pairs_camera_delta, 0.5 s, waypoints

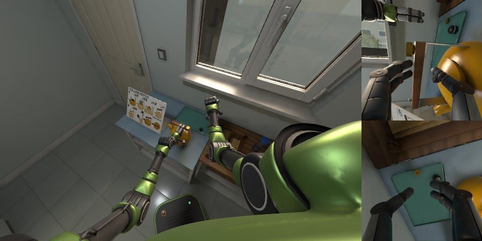R 249 -25 1017, -1 61 79, -65 60 -47, 32, tips 0 -25 145, 12 24 147, -12 24 146. L 16 60 937, 51 -57 64, -8 71 70, 37, tips 0 28 146, 12 -26 146, -12 -26 146. Base. Head -18 52. Camera 950, 0 -61 -80

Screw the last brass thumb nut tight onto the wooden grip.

R: position x=+18 y=+37 z=+68 rotation rx=+0.4 ry=+0.6 rz=+0.1 grip=+1 thumb thumb_x=+0 thumb_y=+0 thumb_z=+0 index index_x=+0 index_y=+1 index_z=+0 middle middle_x=+0 middle_y=+0 middle_z=+0 | L: position x=+0 y=+0 z=+0 rotation rx=+0.1 ry=+0.1 rz=+0.0 grip=-1 thumb thumb_x=+0 thumb_y=-1 thumb_z=+0 index index_x=+0 index_y=+1 index_z=+0 middle middle_x=+0 middle_y=+0 middle_z=+0 | base forward=+0 left=+0 turn_left=+0.0
